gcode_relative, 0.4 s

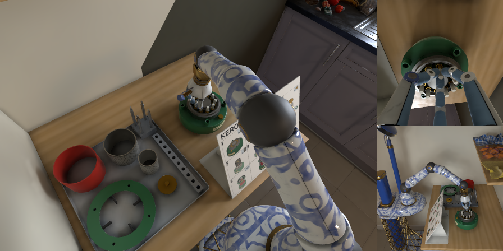R 643 -124 976, 13 -5 -99, 87 -48 14, 6, tips 0 -10 146, 10 6 146, -10 6 145. Base. Camera 264 264 1636, 39 -37 -84, -62 -78 5

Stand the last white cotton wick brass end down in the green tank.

G91 G1 X0.3 Y0.1 Z-10.2 A0.0 B0.0 C0.0 S0.0
